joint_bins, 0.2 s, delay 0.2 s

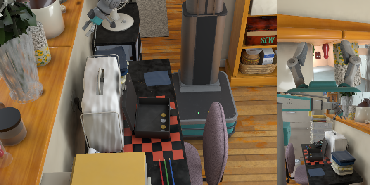R joints 48 113 147 -20 -47 28, 602 -678 516, 28 -67 -69, 93 37 1, 52. Torso joints 901. Camera 2024 -366 1431, -73 -4 -68, -1 100 -5

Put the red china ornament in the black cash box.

127 130 130 126 127 131 151 128
